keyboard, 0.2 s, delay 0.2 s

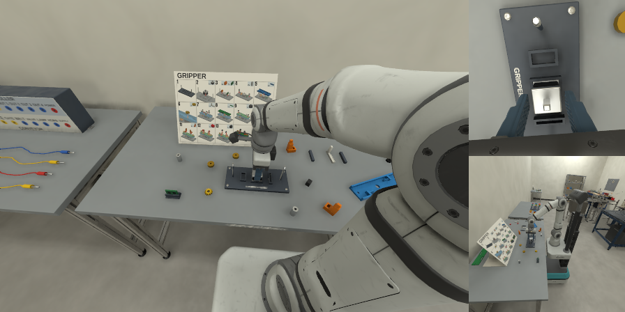R 82 470 367, -1 100 0, 8 0 100, 44. Base. Camera 524, 0 73 68, 100 0 0

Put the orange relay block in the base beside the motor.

> d26 r13 w28 e7 j1 z7
